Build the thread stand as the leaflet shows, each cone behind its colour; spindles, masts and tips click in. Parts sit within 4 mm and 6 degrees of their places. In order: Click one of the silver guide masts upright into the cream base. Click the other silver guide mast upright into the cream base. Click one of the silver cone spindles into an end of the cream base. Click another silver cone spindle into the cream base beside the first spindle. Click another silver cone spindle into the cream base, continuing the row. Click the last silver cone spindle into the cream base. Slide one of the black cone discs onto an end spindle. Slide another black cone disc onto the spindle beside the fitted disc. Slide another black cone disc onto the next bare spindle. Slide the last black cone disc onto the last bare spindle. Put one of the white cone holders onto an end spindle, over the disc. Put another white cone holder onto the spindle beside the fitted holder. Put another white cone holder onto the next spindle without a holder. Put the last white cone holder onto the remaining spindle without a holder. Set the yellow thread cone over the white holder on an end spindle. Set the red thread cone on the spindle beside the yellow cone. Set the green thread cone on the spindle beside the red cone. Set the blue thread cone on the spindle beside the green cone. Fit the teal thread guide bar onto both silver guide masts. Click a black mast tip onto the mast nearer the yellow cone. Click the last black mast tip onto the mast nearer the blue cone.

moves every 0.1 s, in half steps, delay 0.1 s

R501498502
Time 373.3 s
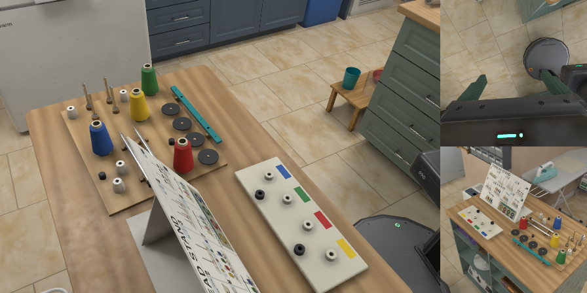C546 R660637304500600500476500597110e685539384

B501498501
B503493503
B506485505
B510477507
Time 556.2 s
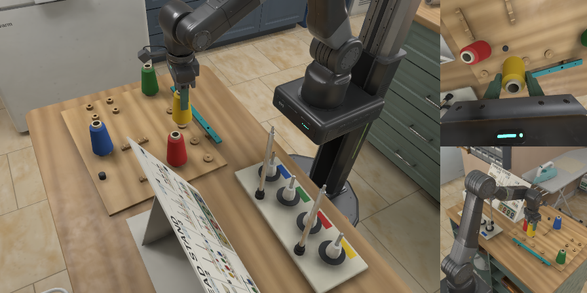C546 R482655443499600499468500595045e553548473

R595470445500496500500
R595472445500496500500
R593474446
R593474446499496498500
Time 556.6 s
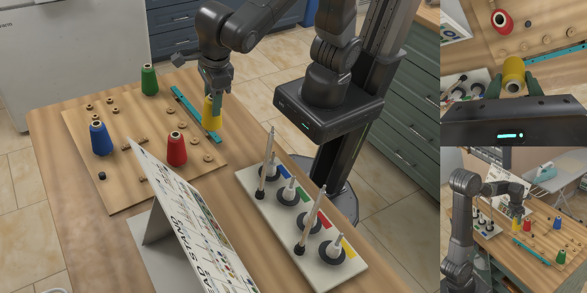C546 R503650430499600500466500594045e567542474

R593474444
R592474442
R591476440498496499500
R591478440
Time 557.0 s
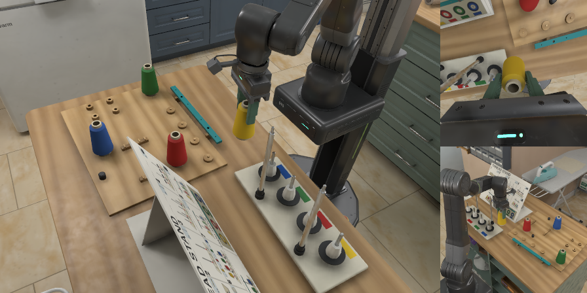C546 R523644417499600500464500593045e578540475

R591478438500496500500
R590478436500496500500
R588478435
R586480433499498498500
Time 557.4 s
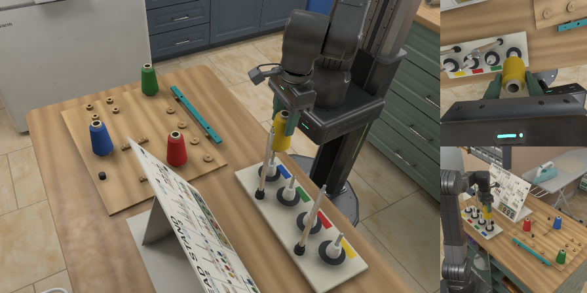C546 R543640403499600500462500592045e585539475

R584482429499496498500
R583482426498496499500
R581484424498496499500
R576488421500496500500
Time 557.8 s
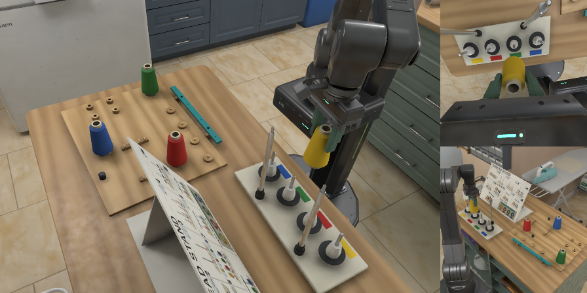C546 R562636387499600499459500591045e589540469

R571492417500496500500
R558498410498496499500
R542506404498496499500
R513516403
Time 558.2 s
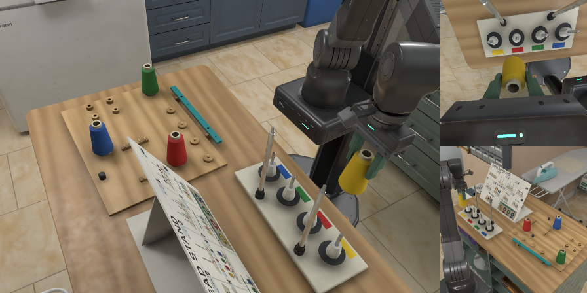C546 R576635368500600499457500590045e593545456

R477528409500498500500
R456530431
R455524458
R471512483
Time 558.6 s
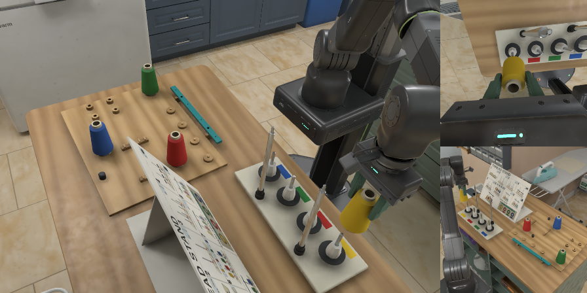C546 R571641350500600500455500589045e592555438

R489504497
hold
R501496502
hold
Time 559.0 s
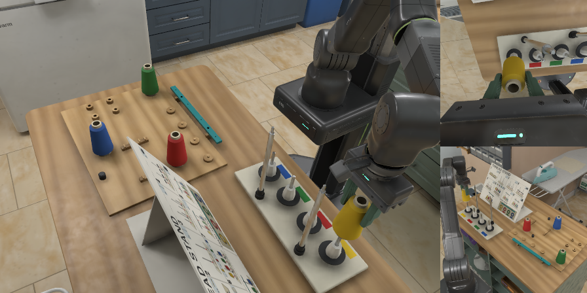C546 R569642348500600500455500589045e590557435

R499502504
R497512505498498499500
R497518505
R499518504
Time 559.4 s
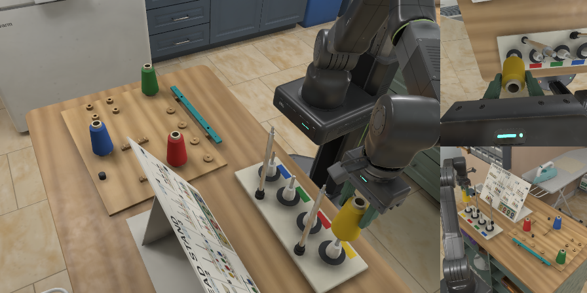C546 R568644348500600499455501589045e590557435

R501524502
R501534502
R501546502
R501554504
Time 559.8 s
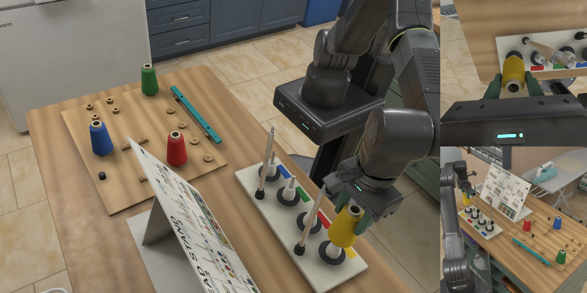C546 R568651348500600499455501589045e590559433

R501552504
R501544504
R501532502
R501520502
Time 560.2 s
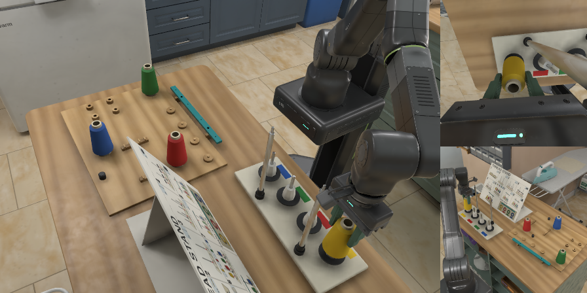C546 R568662348500600499455501589045e590562430

R501510502
hold
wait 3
R499498504
R498498507
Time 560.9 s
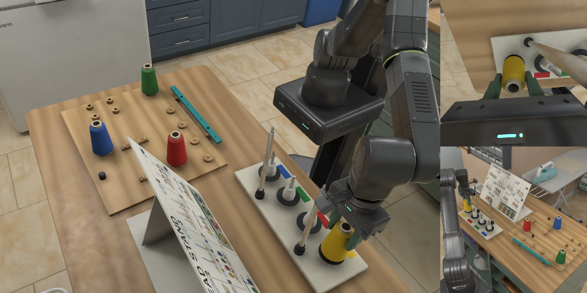C546 R568665348500600499455501589045e590563428

hold
hold
hold
R501496502500500500515
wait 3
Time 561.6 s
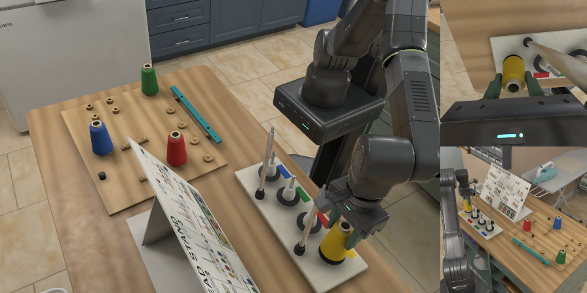C546 R568664349500600498455502589045e589562429

R501496502
R501492504
R501480504
R501464504
